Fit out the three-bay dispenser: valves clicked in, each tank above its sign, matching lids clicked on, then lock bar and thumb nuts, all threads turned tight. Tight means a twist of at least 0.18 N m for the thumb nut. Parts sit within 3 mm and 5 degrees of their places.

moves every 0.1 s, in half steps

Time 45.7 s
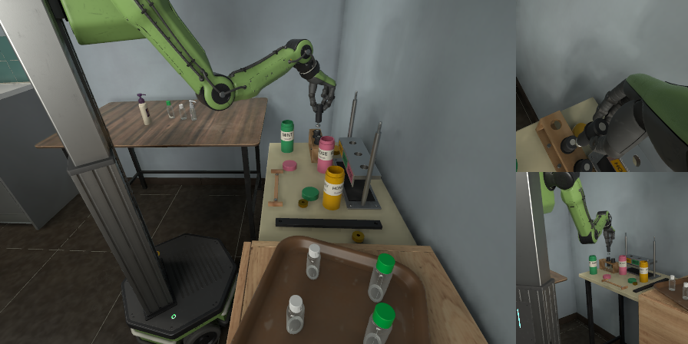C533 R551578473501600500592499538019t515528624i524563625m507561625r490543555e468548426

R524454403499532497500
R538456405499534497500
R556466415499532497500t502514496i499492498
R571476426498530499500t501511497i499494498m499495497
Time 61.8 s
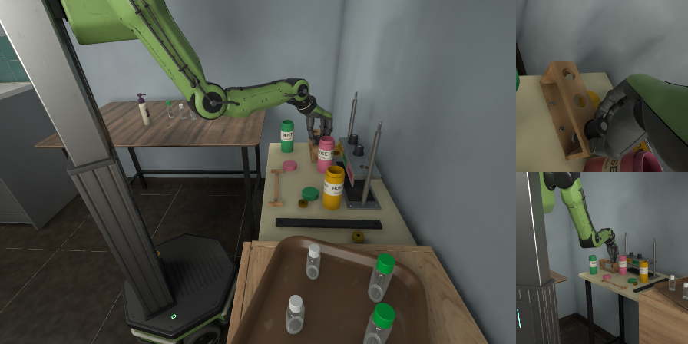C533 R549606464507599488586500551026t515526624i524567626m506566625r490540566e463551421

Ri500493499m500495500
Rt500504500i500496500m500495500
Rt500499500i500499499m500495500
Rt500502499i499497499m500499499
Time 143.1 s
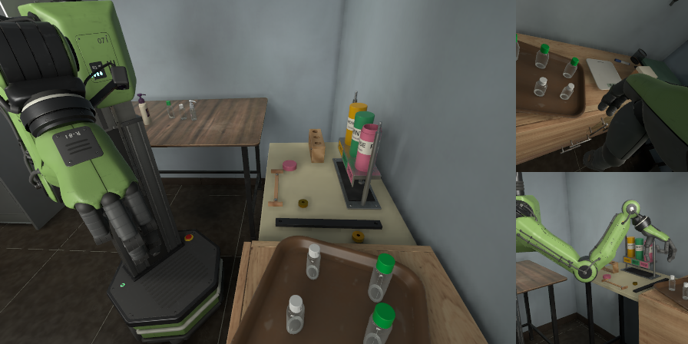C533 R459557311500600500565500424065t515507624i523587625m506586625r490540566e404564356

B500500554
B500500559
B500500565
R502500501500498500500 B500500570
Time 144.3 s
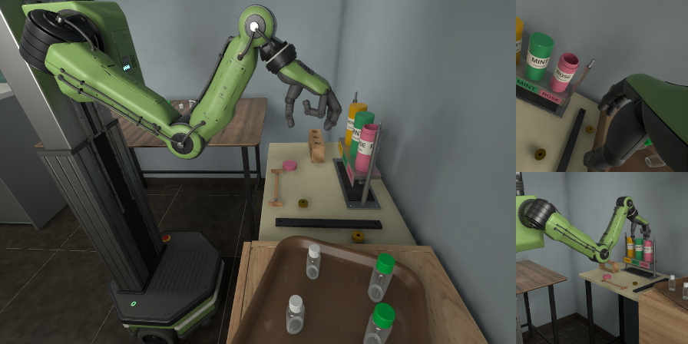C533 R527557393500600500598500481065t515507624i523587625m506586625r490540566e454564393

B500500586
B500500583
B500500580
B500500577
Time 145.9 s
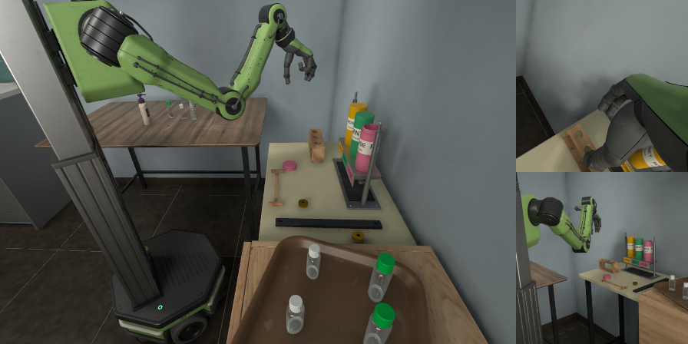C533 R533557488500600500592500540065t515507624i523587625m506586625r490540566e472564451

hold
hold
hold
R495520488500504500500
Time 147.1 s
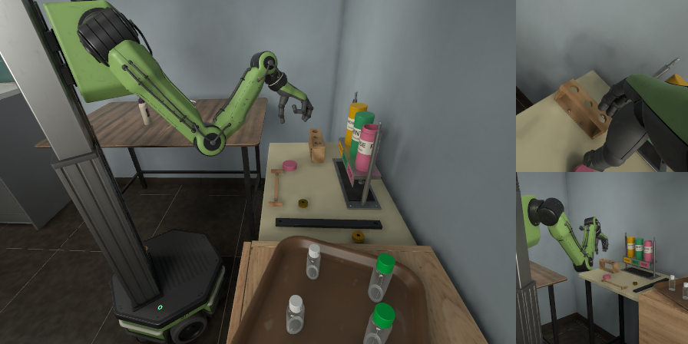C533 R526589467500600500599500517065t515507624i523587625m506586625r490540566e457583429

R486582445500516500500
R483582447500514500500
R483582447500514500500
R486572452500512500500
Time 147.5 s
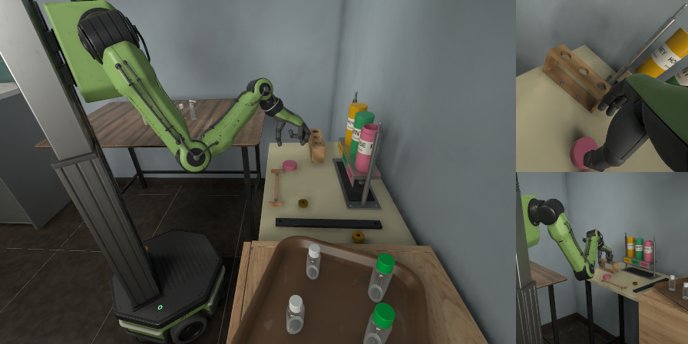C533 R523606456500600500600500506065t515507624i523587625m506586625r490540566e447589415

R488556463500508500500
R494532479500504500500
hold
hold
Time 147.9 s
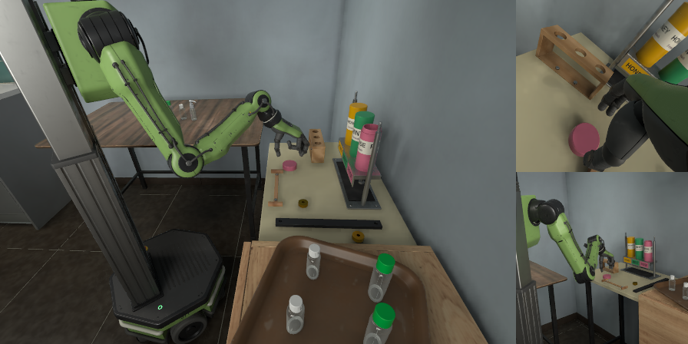C533 R522612453500600500600500503065t515507624i523587625m506586625r490540566e442590409

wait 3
R501500498
hold
R500500500500500500500
hold
hold
R500532500500496500500
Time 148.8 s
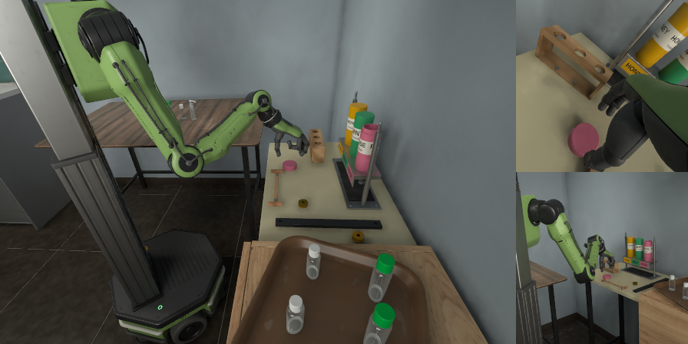C533 R522612453500600500600500504065t515507624i523587625m506586625r490540566e442590409

R500562500500494500500t500501500i500499500
R498564499500494500500t500507500i500497500m500497500
R500542500500496500500t500502500i500498500m500498500
R500522500t500507500i500496500m500496500
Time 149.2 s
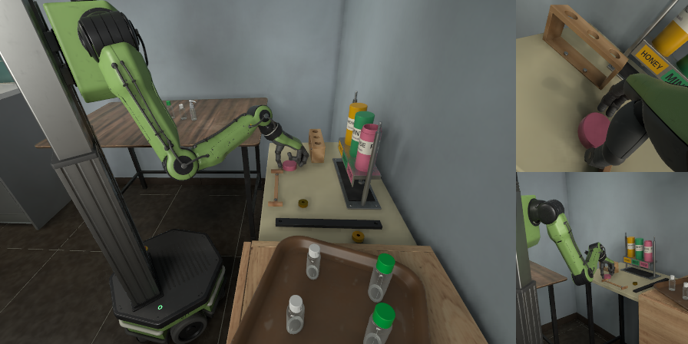C533 R522624452500600500600500507059t515511624i523585625m506584625r490540566e439591409

Rt500498500i501500500m500500501
hold
Rt500503500i500496500m500496500
R500500500m500495500
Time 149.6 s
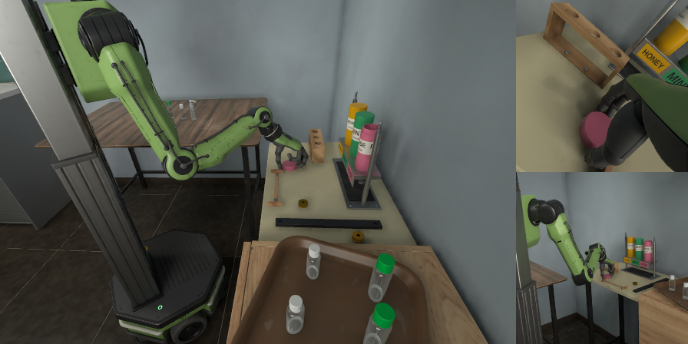C533 R522624452500600500600500507055t515512624i524582625m506582625r490540566e438591409

Rt500505500i500495500m500495500
Rt500504500i500495500m500495500
Rt500504500i500495500m500495500
Rt500499500i499500500m500495500
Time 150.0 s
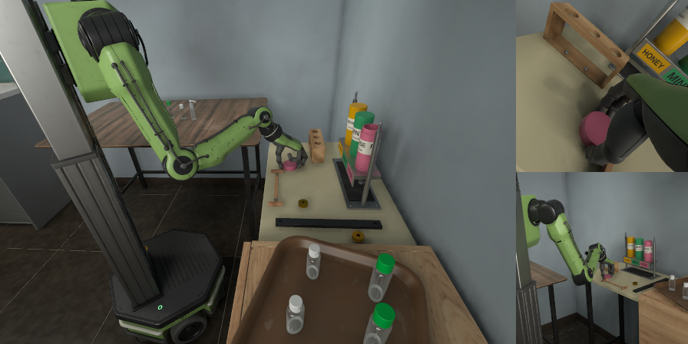C533 R522624452500600500600500507048t515514624i524578625m506577626r490540566e438591409

Rt500504500i499499500m500499500
Rt501512499i499495500m500496499r500501498
Rt501520497i500491499m500493498r500500497
Rt501519497r500500497
Rt501520496i499489498m500490497r500500497
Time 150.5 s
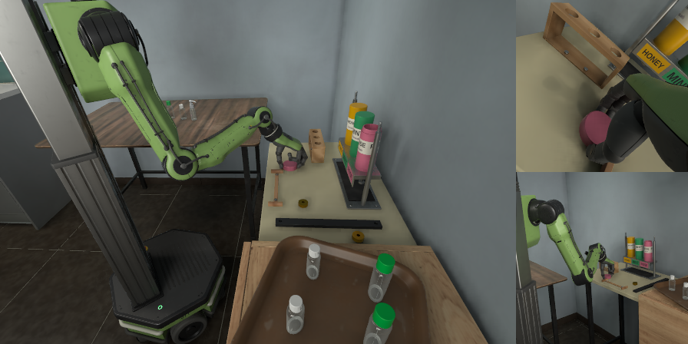C533 R522624452500600500600500507046t515516624i524577626m506577626r490540563e439591409

Rr500500497
Rr500500497
Rr500501497
hold
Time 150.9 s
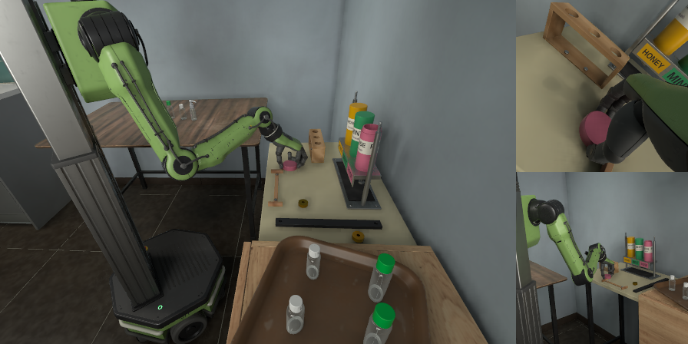C533 R522624452500600500600500507045t515516624i524577625m506576625r490541559e438591409

R500498500r500501497
R503484499500502500500
R506466495500506500500
R515442484500514500500r500501499
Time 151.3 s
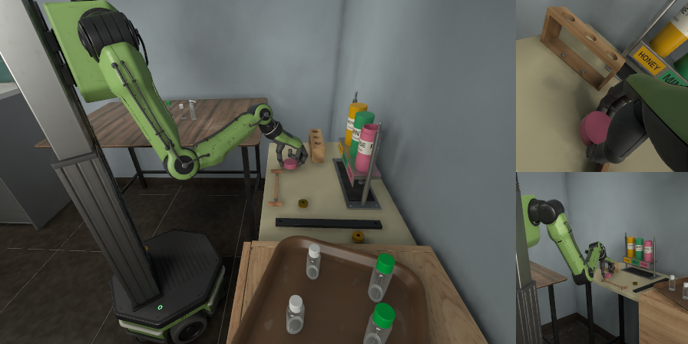C533 R522621452500600500600500505045t515516624i524577625m506576625r490542556e440591409

R523424472500524500500
R532414466500530500500
R535414463500532500500
R537414461500534500500
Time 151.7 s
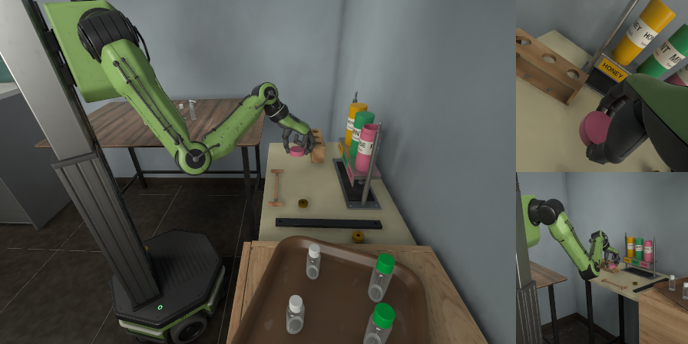C533 R528604445500600500599500486045t515516624i524577625m506576625r490543556e450586407

R538416459500534500500
R541418456500532500500
R543420455500532500500
R546420452500532500500
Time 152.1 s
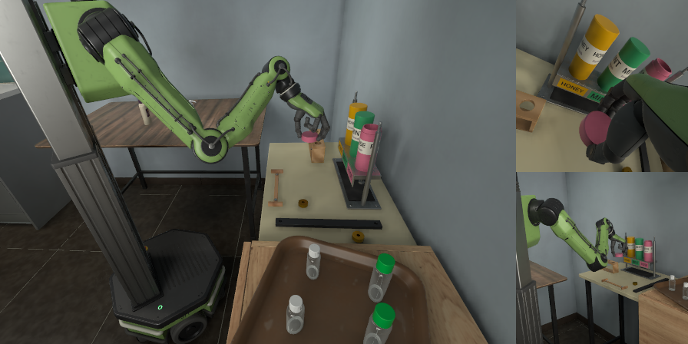C533 R537587437500600501593500463045t515516624i524577625m506576625r490543556e464577407

R550422448500530500500
R553426445500526500500t503520497
R555430444500524500500
R560438441500520500500
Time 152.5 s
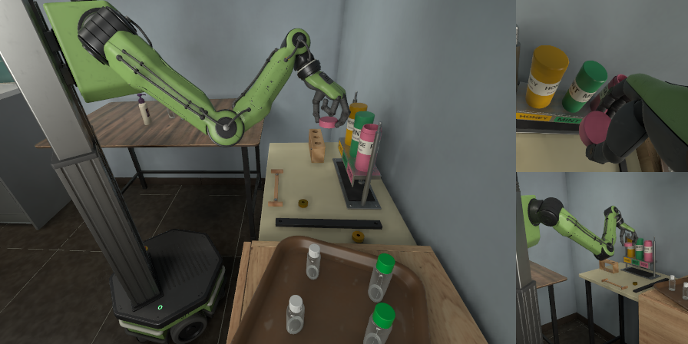C533 R548571426500600501583501445045t516516625i524577625m506576625r490543556e476565406

R565448439501516498500
R570462436499510497500
R571478434498506499500
R565496441
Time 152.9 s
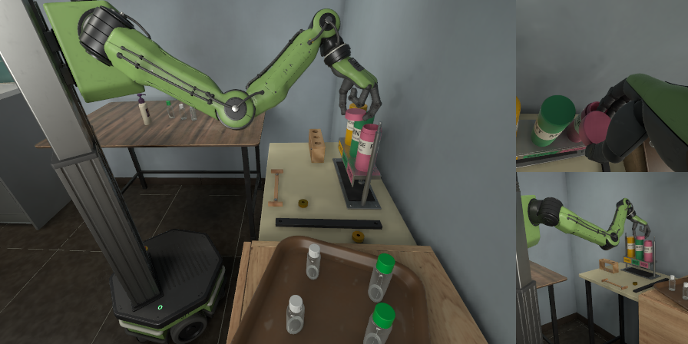C533 R562563413500600501578501438045t516516625i524577625m506576625r490543556e484553405

R554512456
R531512476501500498500
R511506493t501520496m500491498
hold
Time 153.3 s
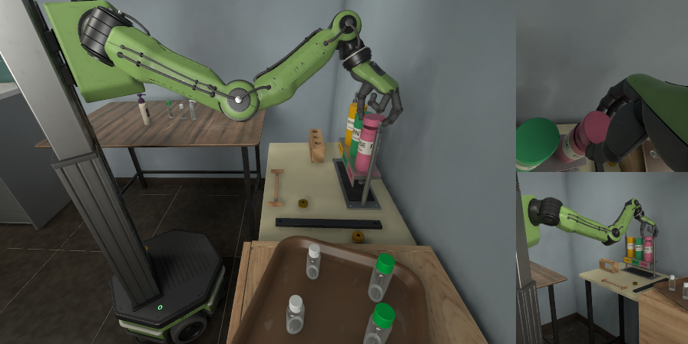C533 R570565407500600502578501437045t516516625i524577625m506576625r490543556e486549405

hold
hold
hold
R499512497501504498500t502532492i498483497m500485496r500500501
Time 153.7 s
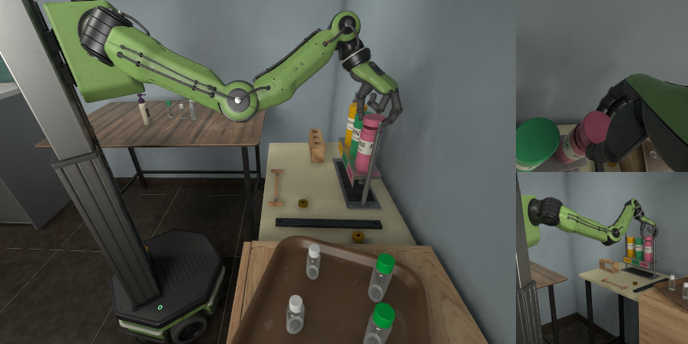C533 R570565407500600502578501437045t516516625i524577625m506576625r490543556e486549405

R499524497503508499500t504545483i497476494m499478493
R499532497503508499500t504546482m499478492
R498532499502506501500t504547481i497475493m499477492r500500499
R499532497i498474493
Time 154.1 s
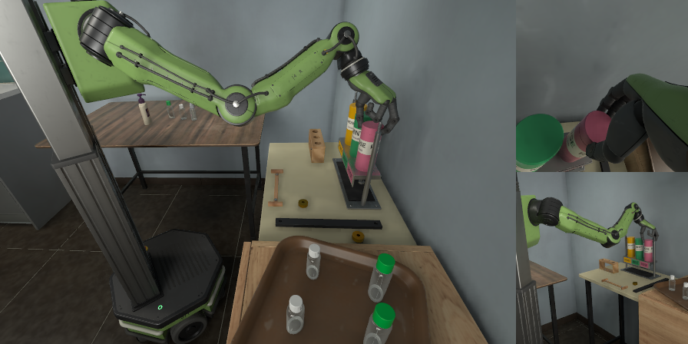C533 R570570406502600503574501433044t516517624i523577625m505575625r490543556e484551404

R497532497499502502500
R499532497499502502500
R501530496
hold
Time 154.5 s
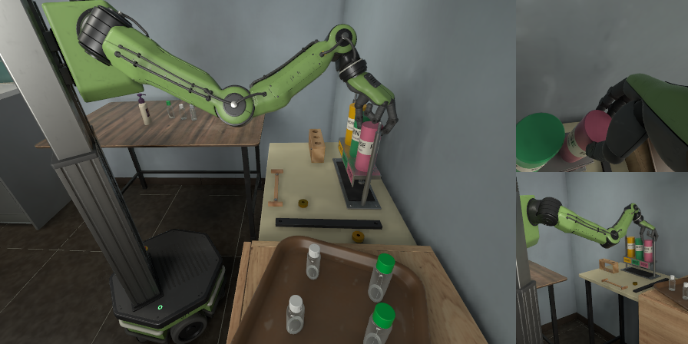C533 R569571407503600503574500433043t516517624i525576625m505575625r490543556e484552404

hold
R501524496t502536489i497481496m500483495
R501520498t500513498i499493499m500494499
R501516498t500499500i500501500m500501500
R501510498t500498500i500502500m500502500
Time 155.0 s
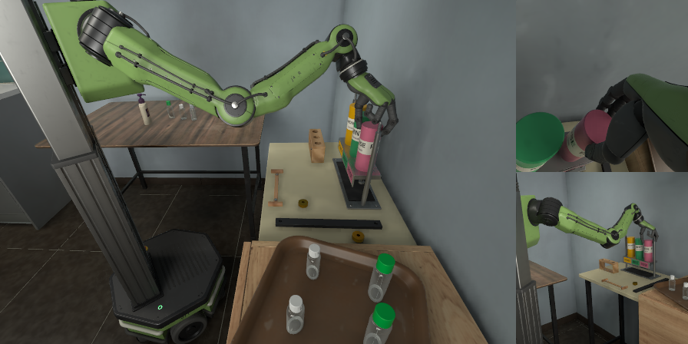C533 R569572406502600503574501433047t517515624i525578625m505576625r490543556e484552404

R502502501499498502500t500498500i500503500m500503500
R501492503t500497500i500504500m500504500
Rt499489499i499511500m500511500r500500504
Rt499491500i499508500m501509500r500498508
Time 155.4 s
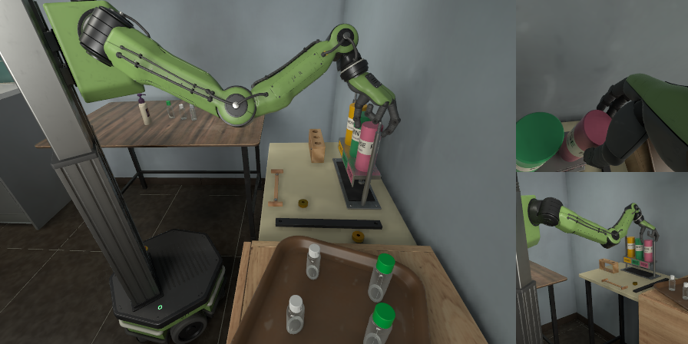C533 R569571406501600503574501433062t516508624i524586626m505584625r490542557e484552404

Rt499495500i499504500r500498508
Rt499500500r500499507
R503496497i500499500r500501506
R503482497499498502500t500501500r500501506
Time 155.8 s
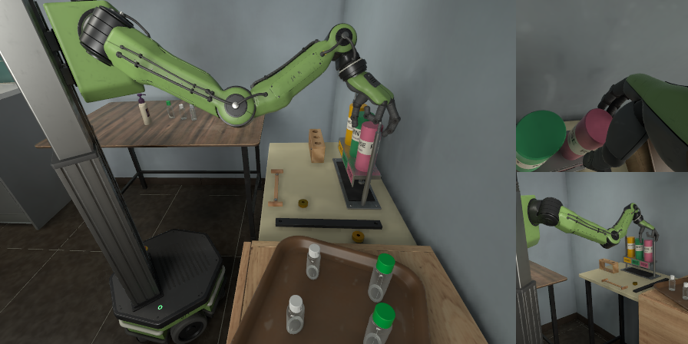C533 R569571407501600503575501433067t515506624i524587625m506587625r490539564e484552404

R506466495
R506456495502498501500r499502504
R502462501502496501500r499500500
R501474504r500500498
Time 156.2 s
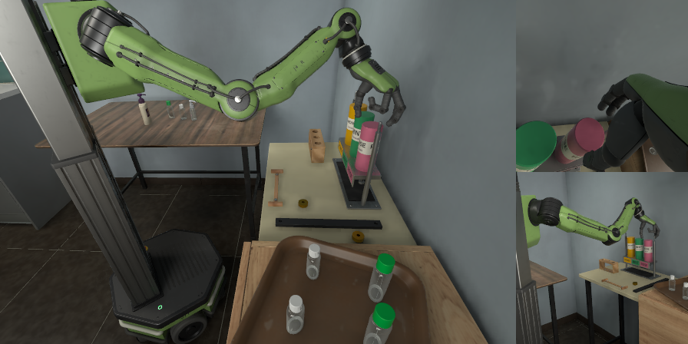C533 R570563406501600503576501435066t515506624i524587625m506587625r490540568e486548405

hold
R499500502
hold
hold
hold
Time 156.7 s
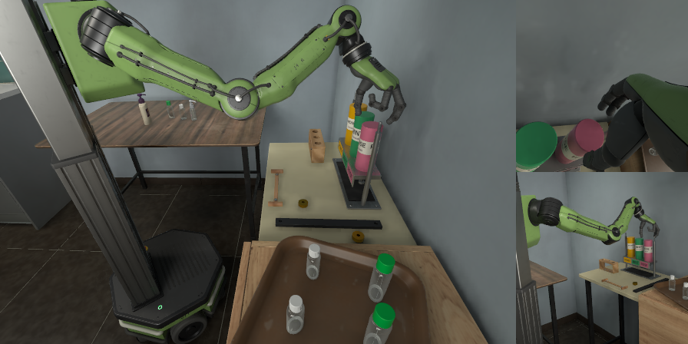C533 R570562406501600503576501435066t515506624i524587625m506587625r490540566e486548405

Ri500501500m500499500
Rt500496501i498506501m499489498
R499500497t500489500i495512500m499467481
Rt500485499i494515498m499461463
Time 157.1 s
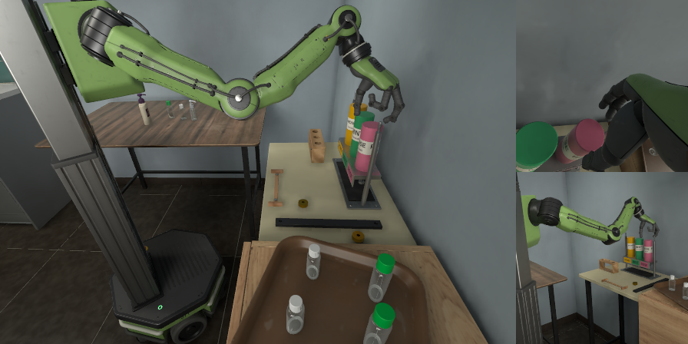C533 R570562407501600503576501435067t515502625i522594626m506572620r490540566e486548405

R500498500500500500500t500486498i493512497m500471458
Ri496507499m500490472
Rm501497489
Rm501499494
